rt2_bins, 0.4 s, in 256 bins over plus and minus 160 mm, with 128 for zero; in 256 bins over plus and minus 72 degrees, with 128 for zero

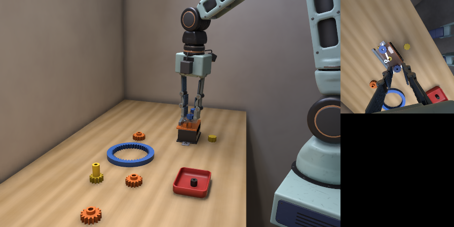R 437 -39 104, 0 -1 -100, -100 -2 0, 32. Base. Camera -37 765 397, 54 -78 -31, -82 -58 3

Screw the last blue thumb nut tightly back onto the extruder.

0 128 128 128 128 129 207 196 128 128 128
